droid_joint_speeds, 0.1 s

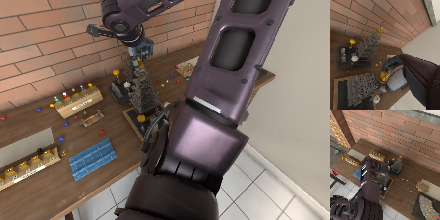R joints 23 141 -34 129 88 -69 107, 262 -475 1061, 0 0 -100, 5 -100 0, 34, tips 12 15 105, 21 61 105, 6 62 105, -9 35 49, -18 34 44. Torso joints 610. Base. Head -75 49. Camera 70 -77 1328, 17 -64 -75, -97 -26 0

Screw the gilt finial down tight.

[1.46, -0.27, -0.75, -0.01, 0.02, 0.55, -2.51, 0.58, 0.000, 0.000, 0.000, 0.000, 0.000, 0.000, 0.000, 0.000, 0.000, 0.001, 0.004, -0.014, -0.011, 0.007, -0.007, 0.007, 0.000, 0.000, 0.00, 0.00, 0.00]
